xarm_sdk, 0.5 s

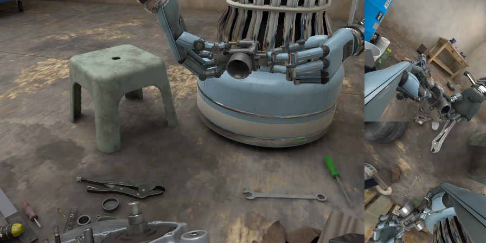R 405 -85 360, -12 99 1, -18 -1 -98, 27, tips 17 71 126, 25 115 127, 7 114 127, -11 107 122, -28 110 106. L 419 25 370, -11 -98 -17, -99 10 9, 18, tips 16 -72 126, 25 -107 127, 7 -106 127, -9 -63 72, -20 -61 63. Camera 1048 30 581, -82 -26 -52, -30 95 0
right.set_servo_cartesian([404.7, -84.6, 359.6, -89.4, 10.1, 7.2])
right.set_gripper_position(216)
right.move_thumb(16.7, 71.0, 125.9)
right.move_index(24.7, 115.4, 126.8)
right.move_middle(6.6, 114.5, 126.8)
right.move_ring(-11.1, 107.1, 122.5)
right.move_little(-28.0, 109.9, 106.1)
left.set_servo_cartesian([418.7, 25.1, 370.4, 151.9, -78.8, -68.0])
left.set_gripper_position(143)
left.move_thumb(16.2, -71.8, 126.3)
left.move_index(25.3, -106.7, 127.3)
left.move_middle(7.1, -106.1, 127.0)
left.move_ring(-9.4, -63.5, 71.7)
left.move_little(-20.4, -60.8, 62.7)

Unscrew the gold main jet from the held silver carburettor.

right.set_servo_cartesian([404.7, -84.8, 360.3, -89.1, 10.0, 7.2])
right.set_gripper_position(95)
right.move_thumb(17.0, 84.5, 122.7)
right.move_index(23.7, 98.4, 122.8)
right.move_middle(7.1, 103.2, 123.2)
right.move_ring(-11.1, 107.6, 122.4)
right.move_little(-27.9, 109.8, 106.1)
left.set_servo_cartesian([417.2, 24.5, 370.8, 258.7, -38.5, -179.5])
left.set_gripper_position(109)
left.move_thumb(16.2, -75.8, 126.3)
left.move_index(25.3, -103.7, 127.3)
left.move_middle(7.1, -103.1, 127.0)
left.move_ring(-9.5, -63.5, 71.4)
left.move_little(-19.8, -61.0, 62.5)
